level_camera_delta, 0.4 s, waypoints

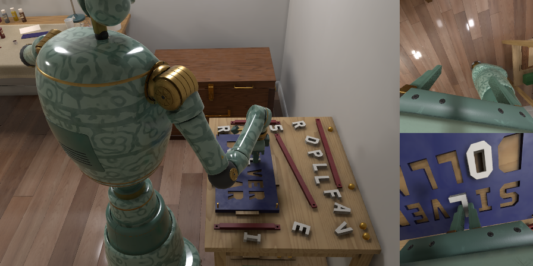R 172 1023 1019, -1 100 0, 4 0 100, 11. L -456 982 1428, 0 100 0, 84 0 -54, 110. Base. Camera 1055, -3 65 76, 100 5 0

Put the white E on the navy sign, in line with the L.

R501494499500499500515 L500500500 B500500500
